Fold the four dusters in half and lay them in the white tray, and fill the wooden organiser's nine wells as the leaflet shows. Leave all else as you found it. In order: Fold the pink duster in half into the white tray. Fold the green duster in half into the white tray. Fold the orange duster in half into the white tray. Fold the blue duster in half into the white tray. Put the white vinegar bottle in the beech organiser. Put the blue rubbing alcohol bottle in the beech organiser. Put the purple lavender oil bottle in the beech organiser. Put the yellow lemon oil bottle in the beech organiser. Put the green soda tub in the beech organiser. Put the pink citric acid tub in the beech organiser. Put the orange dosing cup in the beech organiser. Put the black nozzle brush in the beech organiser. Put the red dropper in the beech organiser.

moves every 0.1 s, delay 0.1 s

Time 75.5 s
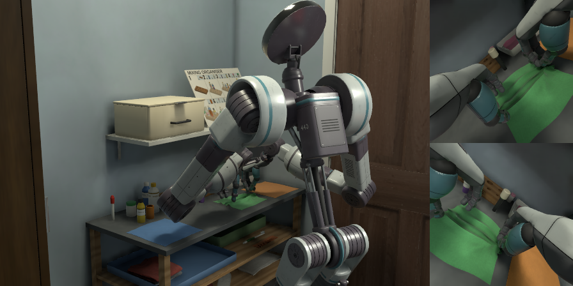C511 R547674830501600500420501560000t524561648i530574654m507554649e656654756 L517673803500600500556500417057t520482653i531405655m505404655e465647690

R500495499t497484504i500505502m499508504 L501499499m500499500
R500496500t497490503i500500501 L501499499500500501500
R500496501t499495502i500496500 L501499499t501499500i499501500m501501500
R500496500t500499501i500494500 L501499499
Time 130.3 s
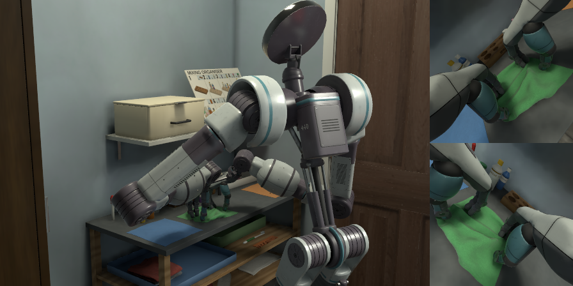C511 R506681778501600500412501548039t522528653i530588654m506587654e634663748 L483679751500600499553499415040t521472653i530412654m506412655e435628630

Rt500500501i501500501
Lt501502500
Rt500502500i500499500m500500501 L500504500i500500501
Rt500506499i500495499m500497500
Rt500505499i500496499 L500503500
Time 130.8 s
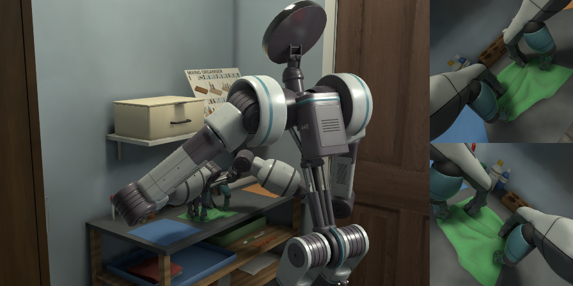C511 R506680778500600500413500549039t522528653i530588655m506588654e634663747 L483679751500600499553500415040t521472653i530412654m506412655e436628630

R500504500t500502500 Li501500500
Ri500497500
Rt500499500i500498500 Lt501501501
hold
Li500499500
hold
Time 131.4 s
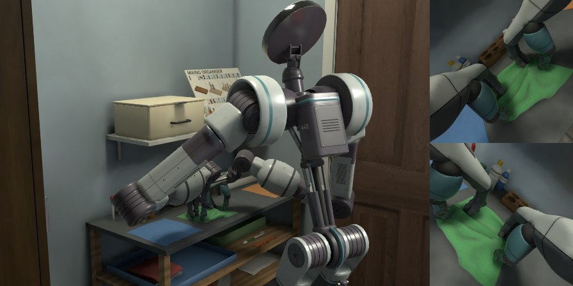C511 R505681778500600500413500549034t522531653i530587655m506585654e634663747 L483679751500600499553500415040t521472653i530412655m506412655e436628630

Rt500502500i500496499m500499500 L500503500t500497500i500504500m500504500
Rt500506499i500494499m500498500 Lt500495500i500505500m500505500
R501503500500500499500t500506499i500493499 Li500505500m500505500
R501503500500500500500t500505499m500498500 Lt500498500i500503500m500505500
Ri500494499m500498499 L500503500i500501500m500505500
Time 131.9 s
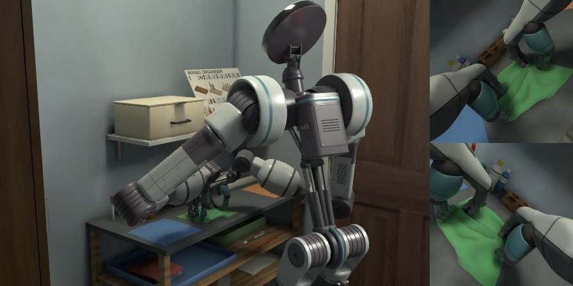C511 R505681778500600500413500549028t522536652i530585654m506584654e634664747 L483679751500600499553500415036t521471654i530414655m506416655e435628630

R501503500t500503500m500498500 L500502500m500505500
Rm500498500 Lm500505500
R500503500i500497500m500498500 L500503500m500505500
Rt500503500i500497500m500497500 Lm500505500
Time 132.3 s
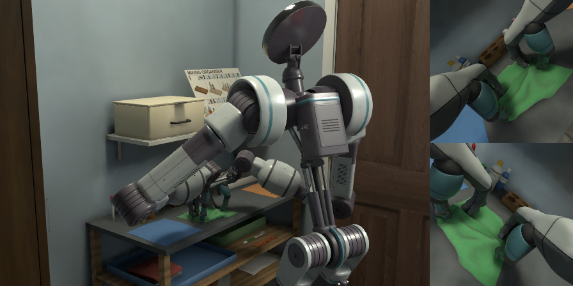C511 R506681778500600500413500549023t522538652i530580654m506582654e635664747 L483679751500600499553500415032t521471654i530414655m506423655e436628630

Lm500505500
Rt500504499i500497499m500498500 Lm500505500
Rt501504499i500497499m500498500 Lm500506500
Lm500506500
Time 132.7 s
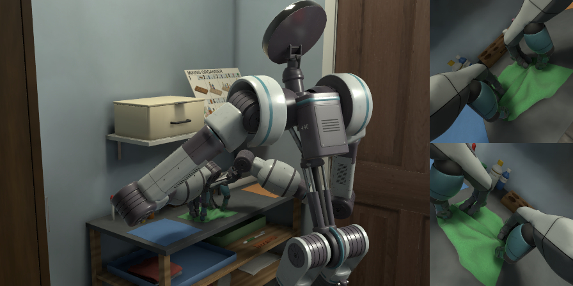C511 R506681777500600499413500549020t521539652i530578654m506579654e635664747 L483679751500600499553500415029t521471654i530414655m506429655e436628630

Ri500498500 Lm500506499
Rt500504499m500499500 Lm500507499
Ri500498500 Lm500506499
Rm500499500 L499503500t501494499i500503499m500501499
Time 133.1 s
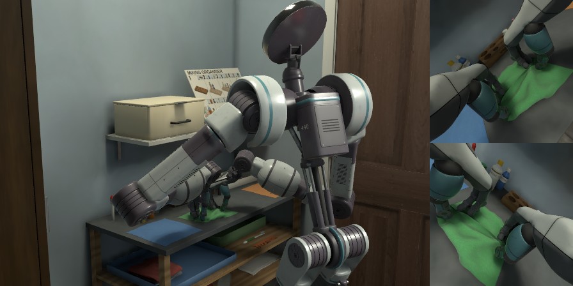C511 R506681777500600499413500548018t522539652i530577654m506578654e634664747 L483679751500600499553500415025t521470654i530415655m506434655e436628630

Rt501504500i500498500m500499500 Lt501490498i500506499m500501498
Rm500499500 L499503500t501487498i500507499m500502499
Lm500502499
R500504501t500505499i500497499m500498500 Lm500502499
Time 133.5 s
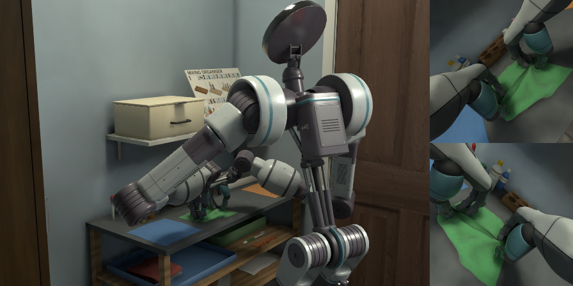C511 R506681777500600500413500549015t522541652i530576654m506577654e635664747 L483679751500600499553499415015t522463653i530420654m506437654e436628630

L500503500t500496499i500504499m500503499
R500503501 Lt500497499
Ri500498500m500499500 L500504500i500504499
Lt500498500
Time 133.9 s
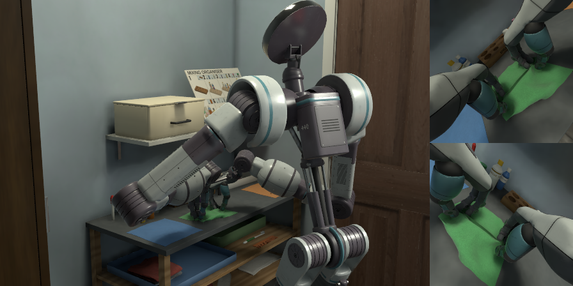C511 R506681777500600499413501548013t521541652i530574653m506575654e635664747 L483679751500600500553500415006t522457651i530422654m506440653e436628630

Rt501505499 L500503499m500501500
Ri500498500m500499500 Li500504499
Lt500498500m500502500
Rt500505499m500499500 L500503500i500504500
Rt500504499i500498499m500499500
Rm500499500 Lt500498500i500502500
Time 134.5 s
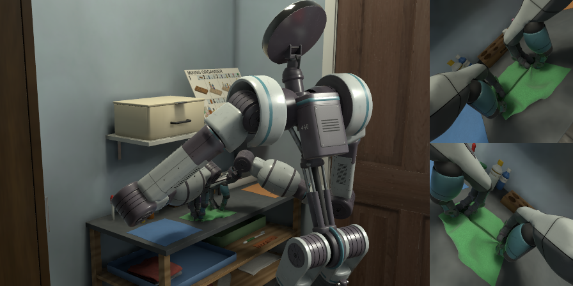C511 R506681778500600499413500548008t522545652i530572654m506573653e635664747 L483679751500600500553500415002t522455652i530425653m506441653e436628630

R500503501 Lt500497500i500503500
Lt500497499
Lt500496499
Li500502499
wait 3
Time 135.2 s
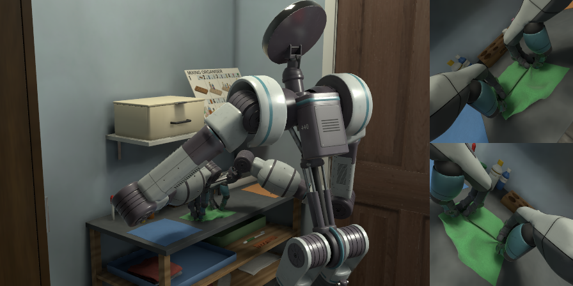C511 R506681778500600500413500548006t522546651i530572653m506573653e635664747 L483679751500600499553500415000t522454652i530429653m506441654e436628630

Rt500506499i499496499m500498500 Lt501493498i499503499m501503499
R500502501i499495499 L499502500t501492498i499504499
Rt501507498m500498499
Rt501505498i500496499m500498499 Li500503499
Ri500496499 Lt500492497
Rt500505499
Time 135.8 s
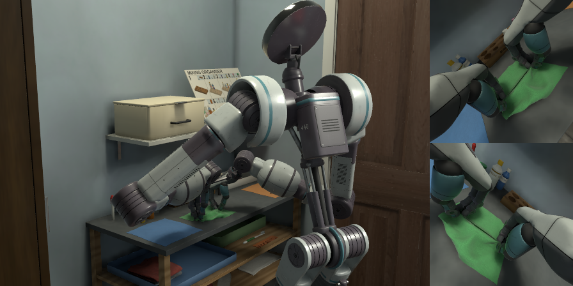C511 R506681778500600500413500548000t522550651i530569653m506570652e635664747 L483679751500600499553500415000t522454652i529430653m506440654e436628630

Rm500499500 Li500503499
hold
Ri500495498m500499500 Lt500492498
Rt500505498m500499500
hold
Ri500495499m500499500
Lm500504498
hold
Rm500499500
hold
Rt500506498
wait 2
R500500500 L500501501
R500499500 L500499501
R500497501 L499498500
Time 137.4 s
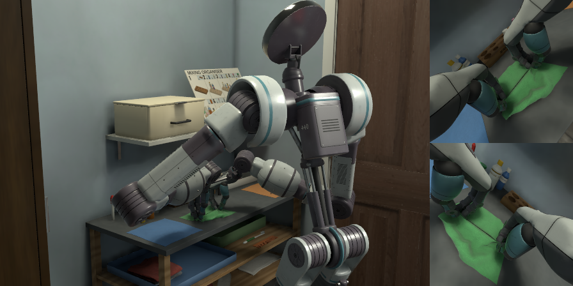C511 R506681777500600499413500549000t522550651i530569653m506568653e635664747 L483679751500600499553500415000t522453652i529430653m506440654e436628630

R500496501 L499496500
R500495500 L500495500
R500494500 L500494500
R500493500i499495498 L500494500
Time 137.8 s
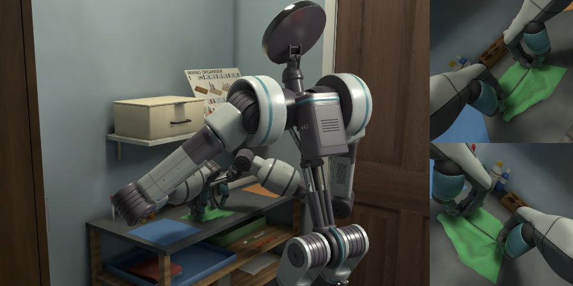C511 R506679778500600500413500549000t522551651i530569654m506568653e634663748 L483677751500600499553500415000t523450651i529432652m506442653e435628630

R500493500 L500493500t500496499
R500494499 L500493500
R500495500 L500495500t498504502i500496502m500497501
Rt501505499 L500498500t498502502i500498502
